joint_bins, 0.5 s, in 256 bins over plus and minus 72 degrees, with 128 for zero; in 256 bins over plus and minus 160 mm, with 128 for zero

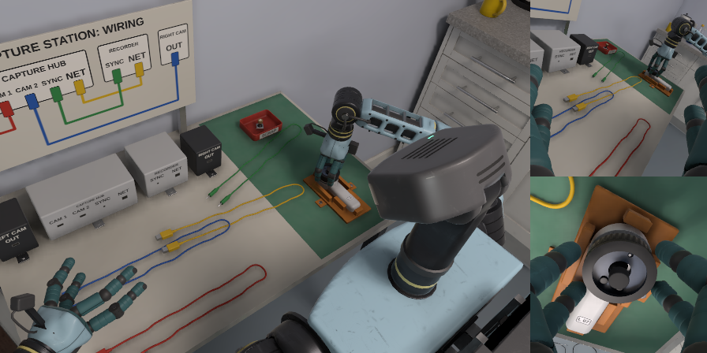R joints 57 63 -54 108 -102 100 -77, 453 -303 56, 0 0 -100, 44 -90 0, 56, tips 19 -36 131, 19 36 131, -19 36 131, -19 -36 131. L joints -2 26 52 119 -63 96 -111, 372 333 246, 51 -86 -7, -78 -49 39, 112, tips 19 66 131, 19 -66 131, -19 -66 131, -19 66 131. Torso joints 609. Base. Camera -46 394 897, 50 -47 -73, -61 -79 8

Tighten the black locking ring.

128 128 128 128 128 128 128 57 128 155 119 128 90 112 128 89 113 128 166 113 128 128 128 128 128 128 128 255 128 128 128 128 128 128 128 128 128 128 128 128 128 128 128 128
